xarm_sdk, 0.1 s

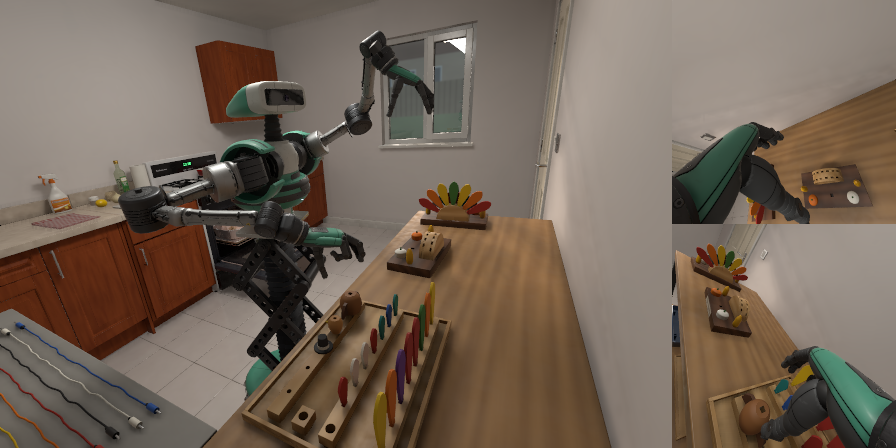R 331 -383 1044, 28 16 -95, 84 44 32, 83, tips 15 -3 125, 24 96 126, 6 96 126, -10 40 66, -22 39 59. L 491 -40 1394, 0 0 -100, -100 0 0, 96, tips 15 12 123, 21 -106 124, 4 -106 125, -13 -107 122, -28 -104 102. Base. Camera 512 -1071 1402, -25 91 -33, 97 23 -8
right.set_servo_cartesian([330.7, -382.6, 1044.4, 161.5, -0.6, 117.6])
right.set_gripper_position(739)
right.move_thumb(15.4, -2.8, 124.8)
right.move_index(23.6, 95.7, 125.8)
right.move_middle(6.4, 95.6, 125.6)
right.move_ring(-9.9, 39.8, 66.0)
right.move_little(-21.7, 39.4, 59.3)
left.set_servo_cartesian([490.7, -39.6, 1393.9, 179.9, -0.2, -90.0])
left.set_gripper_position(850)
left.move_thumb(15.1, 12.0, 123.1)
left.move_index(21.1, -105.7, 124.2)
left.move_middle(4.0, -106.2, 125.3)
left.move_ring(-12.5, -106.9, 121.6)
left.move_little(-28.1, -104.4, 102.2)
base.move(0.0, 0.0, 0.0)

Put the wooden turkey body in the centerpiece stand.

right.set_servo_cartesian([324.8, -400.9, 1018.2, 160.0, -0.5, 122.6])
right.move_thumb(15.4, -2.7, 124.8)
right.move_index(23.6, 95.9, 125.7)
right.move_middle(6.4, 95.7, 125.6)
right.move_ring(-10.0, 39.8, 66.0)
right.move_little(-21.4, 39.3, 58.7)
left.set_servo_cartesian([490.3, -40.1, 1393.2, 179.9, -0.2, -90.0])
